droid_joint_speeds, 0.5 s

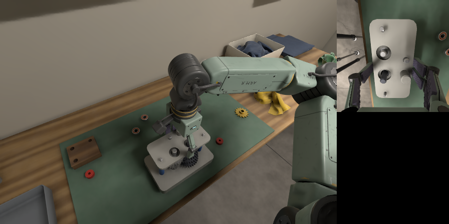R joints 60 106 -66 125 -63 99 -18, 570 45 976, 0 0 -100, 100 -1 0, 92. Torso joints 617. Base. Camera 369 227 1421, 54 -37 -75, -55 -83 1

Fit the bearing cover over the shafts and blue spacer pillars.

[-0.01, 0.00, -0.02, 0.01, -0.02, -0.01, 0.01, 0.12, 0.000, 0.000, 0.000, 0.000]
